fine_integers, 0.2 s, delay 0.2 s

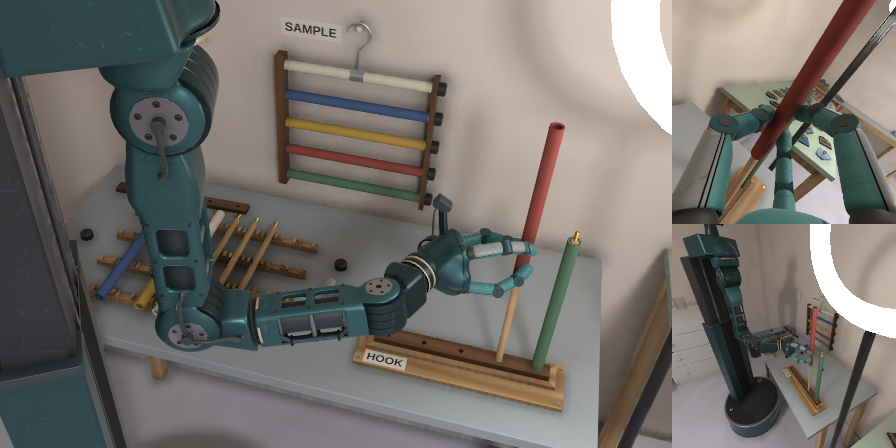R 565 -25 997, 99 -12 0, -12 -99 -1, 25, tips 0 -20 155, 18 11 154, -19 11 154. Base. Camera 43 -745 1759, 23 73 -64, 96 -28 2
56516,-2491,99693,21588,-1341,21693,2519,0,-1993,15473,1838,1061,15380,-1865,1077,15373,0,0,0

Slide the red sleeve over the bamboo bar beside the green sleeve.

56496,-2473,89185,21602,-1320,21666,1031,0,-385,14761,984,588,14987,-1002,598,14987,20,0,-4
